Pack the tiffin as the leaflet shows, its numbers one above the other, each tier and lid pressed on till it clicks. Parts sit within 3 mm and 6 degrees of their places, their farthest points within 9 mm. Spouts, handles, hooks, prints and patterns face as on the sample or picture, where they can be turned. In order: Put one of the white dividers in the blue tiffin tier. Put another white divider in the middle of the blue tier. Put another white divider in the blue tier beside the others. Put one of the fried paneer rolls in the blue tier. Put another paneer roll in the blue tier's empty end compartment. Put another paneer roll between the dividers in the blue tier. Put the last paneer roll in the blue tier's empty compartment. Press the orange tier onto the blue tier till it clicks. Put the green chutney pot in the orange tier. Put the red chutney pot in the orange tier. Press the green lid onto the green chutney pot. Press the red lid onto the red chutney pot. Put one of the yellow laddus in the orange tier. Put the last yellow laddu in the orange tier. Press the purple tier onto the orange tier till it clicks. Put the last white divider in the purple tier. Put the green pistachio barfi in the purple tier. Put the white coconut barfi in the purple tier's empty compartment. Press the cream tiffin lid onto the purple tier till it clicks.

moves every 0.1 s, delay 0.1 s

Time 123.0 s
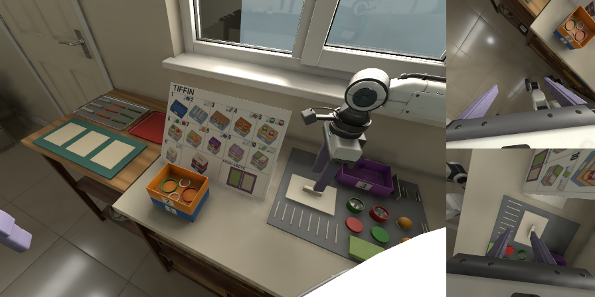C544 R573610331500600500525500597054e629536281 L415573271500600500592500539128e384491204 E476544

R548516498500497500500
R547520498500497499500
R545523498500498499500
R543525498500498499500
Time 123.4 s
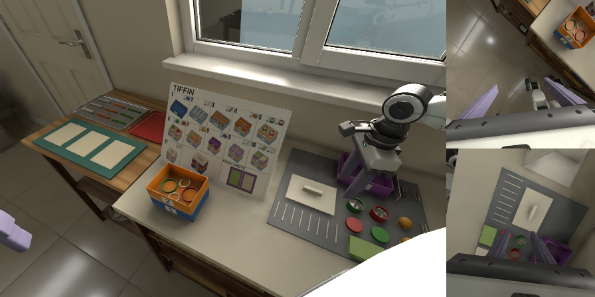C544 R594618330500600500521500598054e634536268 L415573271500600500592500539128e384491204 E476544

R539526498500497499500
R526525499e501502492
R514522499
R505512500
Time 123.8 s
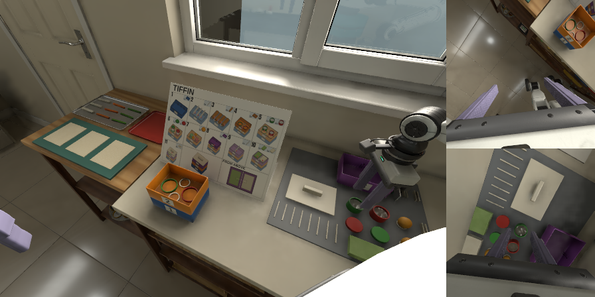C544 R606628329500600500518500598054e635536264 L415573271500600500592500539128e384491204 E476544

hold
R500500500
hold
R500501500
R499507500
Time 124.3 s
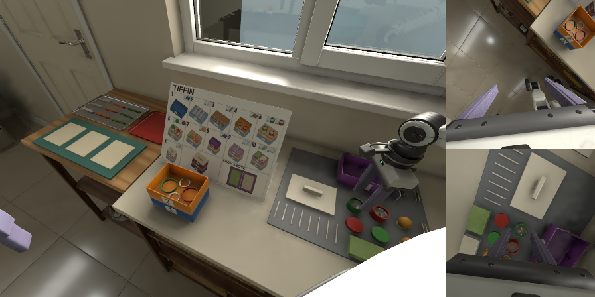C544 R607630329500600500518500598054e635536265 L415572271500600500592500539128e384491204 E476544

R499514501
R500516501
R501515500
R500512500
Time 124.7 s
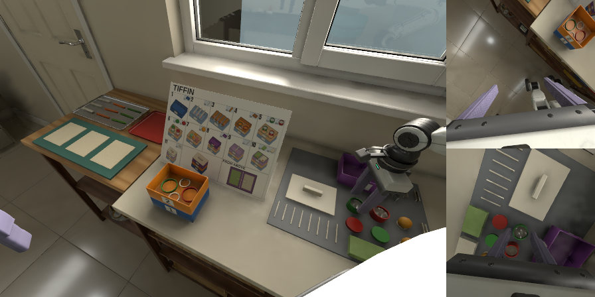C544 R607635329500600500518500598054e634536267 L415573271500600500592500539128e385491204 E476544

R500509500
R500505499
hold
hold
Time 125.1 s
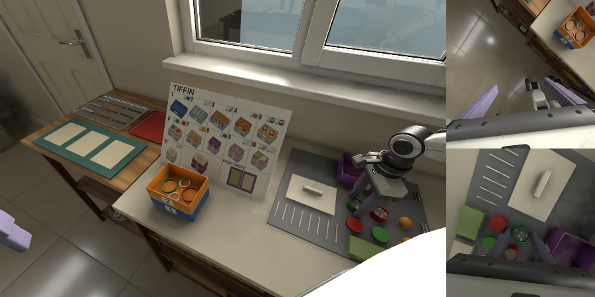C544 R607639329500600500518500598054e634536269 L415573271500600500592500539128e384491204 E476544

R500500500500500501497
hold
R500500500500500500500
hold
